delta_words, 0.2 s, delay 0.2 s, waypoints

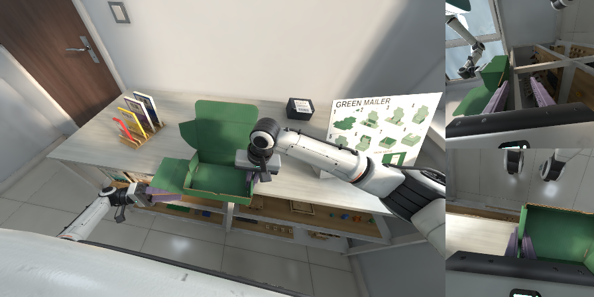R 103 508 265, 0 100 0, -99 0 16, 8. L -185 577 258, 100 5 7, -5 100 0, 60. Base. Head 11 49. Camera 1314, 0 75 66, 100 0 0

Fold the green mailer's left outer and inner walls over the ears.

R down 3 near 1 tipaway 0 close 8 L left 8 up 34 away 2 tipnear 1 cw 4 tipleft 17 open 1 B499500500 E502499
